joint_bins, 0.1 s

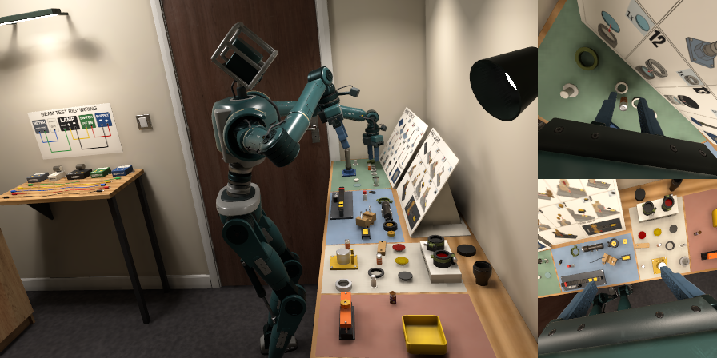R joints 101 74 -65 128 -80 109 -118, 355 -308 362, 28 -4 -96, -14 -99 0, 110. L joints 81 35 -101 43 -83 74 -150, 596 374 57, -1 0 -100, 39 -92 0, 37. Torso joints 441. Base. Camera 155 -1592 723, -4 94 -34, 99 0 -14

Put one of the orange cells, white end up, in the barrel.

128 128 128 128 128 128 128 255 128 128 128 128 128 128 128 85 128 128 128 128
